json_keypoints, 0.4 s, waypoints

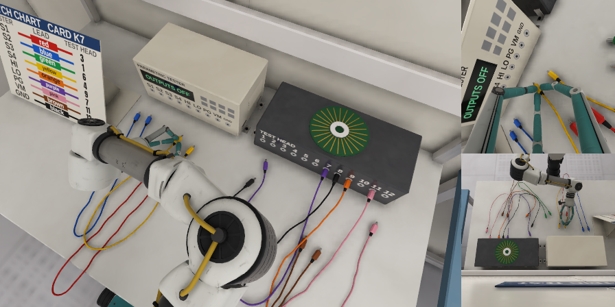R 647 45 40, 73 -7 -68, -68 7 -73, 8, tips 0 -8 198, 11 4 199, -10 4 199. Base. Camera 386 -288 724, 40 21 -89, 47 -88 0
{"arm": {"points": [560.0, 53.1, 121.8, 656.6, 44.1, 49.9, 637.9, 46.0, 29.7], "thumb": [0.0, -7.8, 197.7], "index": [11.0, 4.2, 199.0], "middle": [-10.4, 3.9, 198.8]}, "base": [0.0, 0.0, 0.000]}

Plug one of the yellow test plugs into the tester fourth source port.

{"arm": {"points": [567.7, 96.1, 147.8, 668.1, 99.9, 81.5, 655.8, 99.5, 65.8], "thumb": [0.0, -4.5, 196.6], "index": [-1.0, 1.2, 195.0], "middle": [1.1, 0.7, 194.8]}, "base": [0.1, -0.1, 0.000]}
